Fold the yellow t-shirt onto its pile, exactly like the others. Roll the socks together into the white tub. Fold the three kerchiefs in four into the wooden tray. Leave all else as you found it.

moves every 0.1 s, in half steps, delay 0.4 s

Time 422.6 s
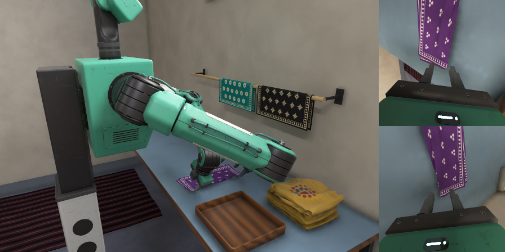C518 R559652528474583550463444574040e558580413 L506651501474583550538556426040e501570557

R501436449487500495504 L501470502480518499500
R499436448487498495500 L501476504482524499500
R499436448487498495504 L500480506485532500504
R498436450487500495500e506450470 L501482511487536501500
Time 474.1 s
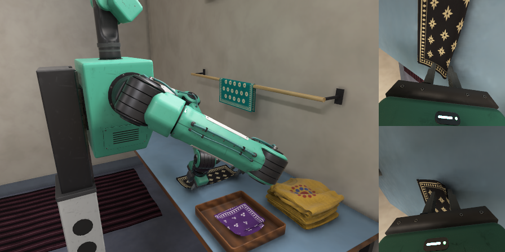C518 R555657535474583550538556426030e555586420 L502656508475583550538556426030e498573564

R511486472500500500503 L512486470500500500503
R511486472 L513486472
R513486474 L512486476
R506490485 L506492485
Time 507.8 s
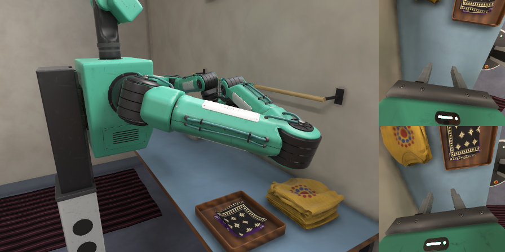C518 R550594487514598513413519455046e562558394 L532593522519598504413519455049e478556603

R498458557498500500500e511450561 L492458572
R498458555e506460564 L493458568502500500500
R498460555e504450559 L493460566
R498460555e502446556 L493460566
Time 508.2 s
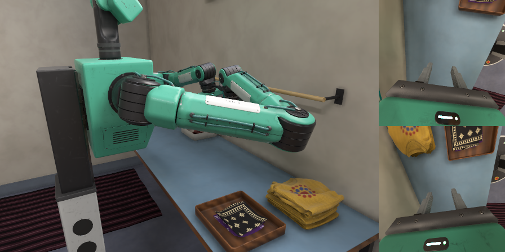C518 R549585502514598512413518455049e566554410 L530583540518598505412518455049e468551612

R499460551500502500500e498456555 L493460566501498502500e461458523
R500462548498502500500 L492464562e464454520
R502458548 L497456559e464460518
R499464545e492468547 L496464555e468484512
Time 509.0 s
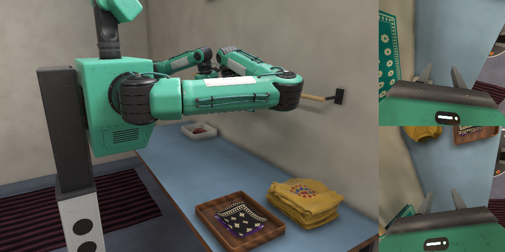C518 R550569524515598510412517456049e567535434 L527568567516598506412517455049e450539623

R504458542500500498500e483458541 L499456553e480464507
R504456540 L498456555e478460505
R504456540 L498456555e481468503
R504456540 L499456553e489482501
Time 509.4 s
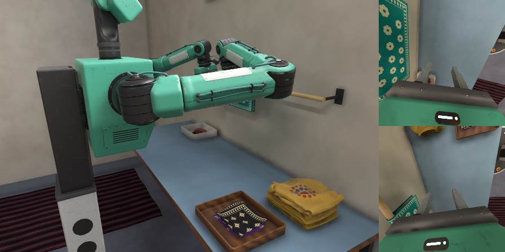C518 R551560535514599509412517456052e565528443 L527559581516598506412517455052e444535626

R507460539 L502458550502500500500e494486500
R507460537498500500500 L503462546e496480499
R508464533 L503464544e499476498
R508464535500500498503 L505462545502498499503
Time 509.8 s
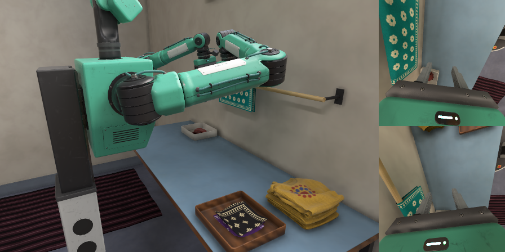C518 R552551545515598509412517456052e561520452 L527550593516599506412517455052e439528627

R515462539 L510462550e505478495
R523464545 L517462554e508466492
R532472543 L529472549502500500500e519468488
R538482537 L538480539
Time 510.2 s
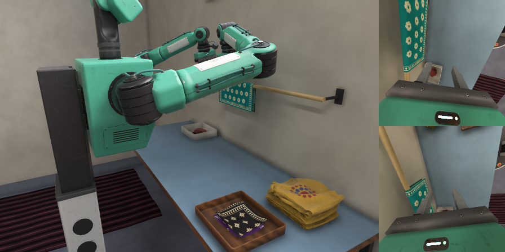C518 R553543553515599508412517455052e557515460 L528542604516599507412517456052e437524627

R546488530 L545486532
R551490527 L550490529
R556492525 L556492525
R553494520 L555494520
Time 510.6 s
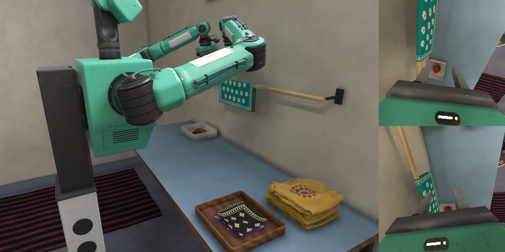C518 R558537563515599508412517455055e551510470 L531535615516599507412517455055e438518626

R532496510 L535496509
R510496501 L512496501
hold
hold
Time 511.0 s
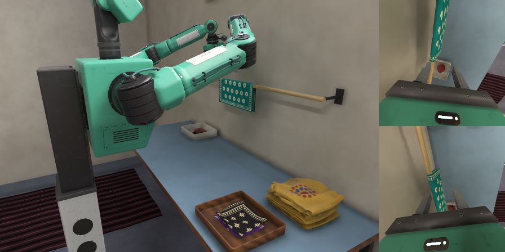C518 R569535570515599508412517455055e545509478 L542533622515599507412517455055e447516622

hold
hold
R501502494 L501500494
R501502494 L502498492
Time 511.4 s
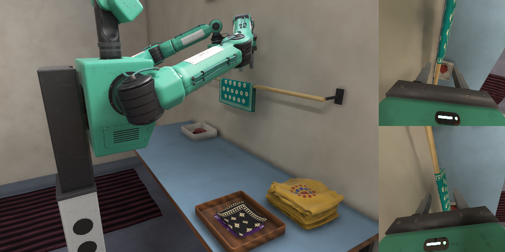C518 R574534572516598508412518455055e542508481 L547533624515599507412517455055e452515620

hold
L500496494
hold
hold
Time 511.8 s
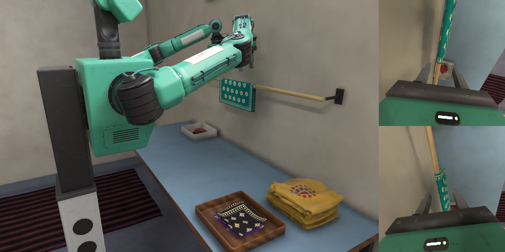C518 R574534572516598508412518455055e543508481 L547533624515599508412517455055e452515620

R507512496499500504497 L506514500500500502497
R517528496496500507496 L512530501499500506496
R521538497496500507497 L516538500496500507496
R519538499497500505496 L516536500496500507496e524508488
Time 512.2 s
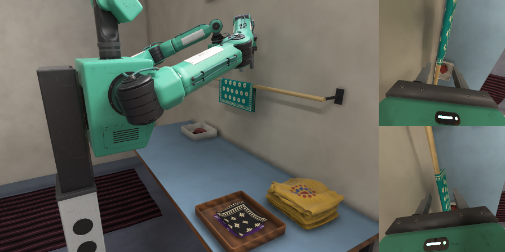C518 R574535571516598508412518455055e543509481 L547533623515599508412517455055e452515620

R513538497497500505497 L511536499496500507500
R507538496498500508497 L506536500499500506497
R503540497 L505540497
R503542497 L504542499
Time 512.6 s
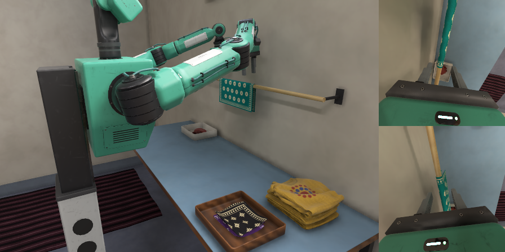C518 R578541572512599506412513455047e542511483 L550539624512599505412513455047e455517619

R503542497 L502542499500500500500
R502544499500500500496e499520504 L502542499500500500496
R501546496 L501542496
R499540496 L499542498
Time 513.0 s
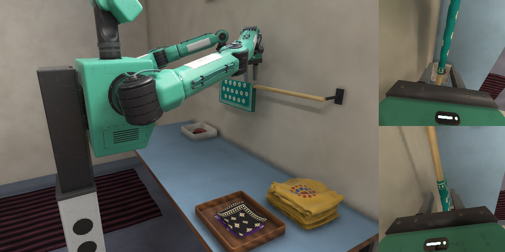C518 R580550572508600504411509455044e541516486 L552548625508600504411509455044e458520618

R497526495 L499526498
hold
hold
hold
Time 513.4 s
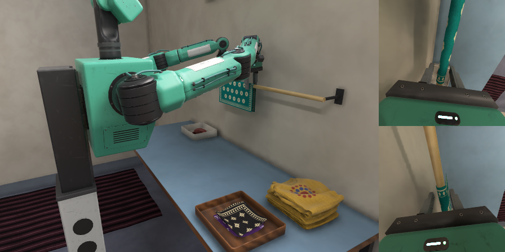C518 R581559572508600504411509455040e543521484 L553557625508600504411509455040e457525619

hold
hold
R497498495 L497496497
R495496495
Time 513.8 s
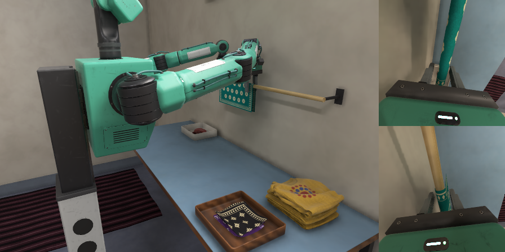C518 R581562572508600504411508455040e544523484 L553560625508600504411509455040e457526619

hold
hold
hold
R499498496500500500496 L499498498500500500496
hold
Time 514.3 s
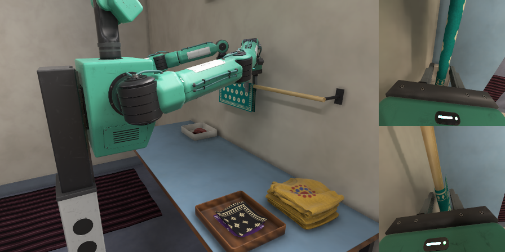C518 R580561572508600504411509455040e544523484 L553560625508600504411509455040e457526619

R497498495500500498496 L499498496500500500496
hold
R498498493500500500496 L499496496500500500496
hold
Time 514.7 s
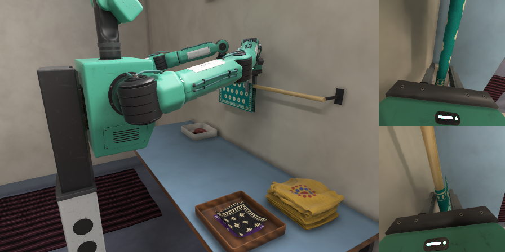C518 R581561572508600504411508455036e544523484 L553560625508600504411509455036e457526619

hold
hold
R497498495500500500496 L497498497500500500496
hold
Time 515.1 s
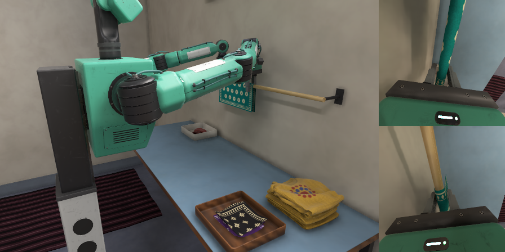C518 R581561572508600504411509455028e544523483 L553559625508600504411509455028e457526619

R499498496500500500496 L499498496500500500496
hold
R497498495502500500496 L499498496502500500496
hold
R497498495500500500496 L499498496500500500496
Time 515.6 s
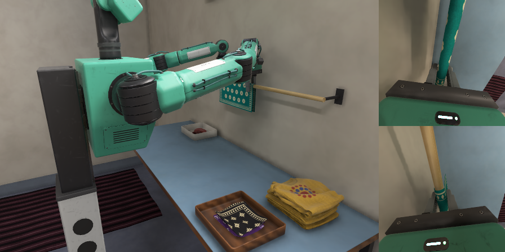C518 R580561572508600503411509455024e544523484 L553560625508600504411509455024e457526619

hold
hold
hold
hold
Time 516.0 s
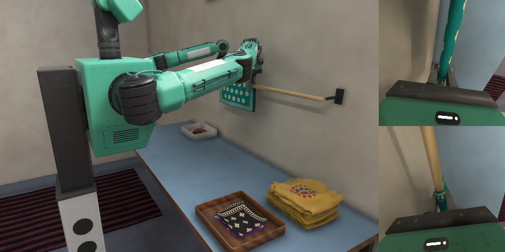C518 R580561572508600504411509455020e544523483 L553559625508600504411509455020e457526619

L497496495
hold
hold
hold
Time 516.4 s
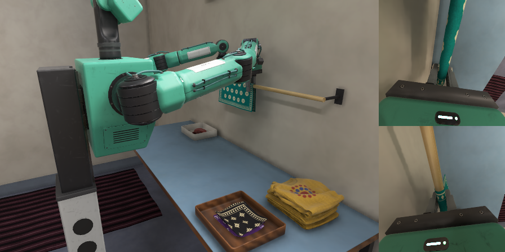C518 R580561572508600504411509455020e544523484 L553559625508600504411509455020e457526619

R497494495 L497492495
R497488495 L497488495
R497484495 L497482495
R497478495 L497478495
R498476493 L497476495
R498476493 L497476495
R498480493 L497480495
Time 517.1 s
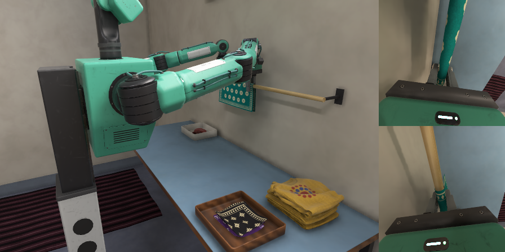C518 R580561572507600503411508455020e544522484 L553559625508600504411508455020e457526619

R498482493 L497482495
hold
hold
R498488493
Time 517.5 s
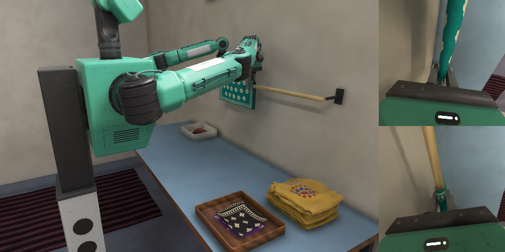C518 R580558572508600503411508455020e544521484 L552556625508600504411509455020e457525619

hold
hold
hold
hold
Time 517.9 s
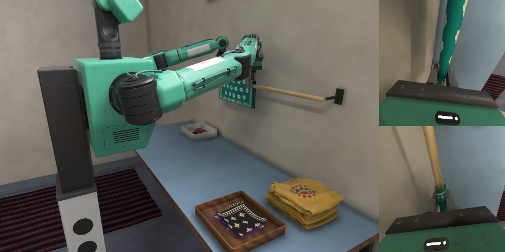C518 R580557572507600503411508455020e543520484 L552555625508600504411508455020e457524619

hold
hold
hold
R498490493 L497490495
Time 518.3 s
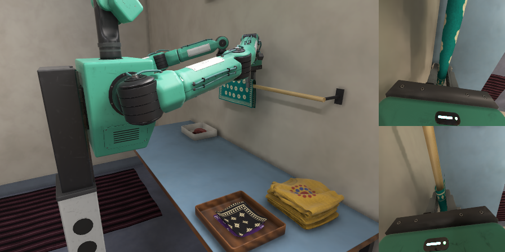C518 R580556572507600504411508455020e543520484 L552555625508600504411509455020e457524619

R498488493 L497486495
R498486493 L497484495
R498486493 L497486495e510492494
R497488495 L497486495e508490494
R497488495 L497488495
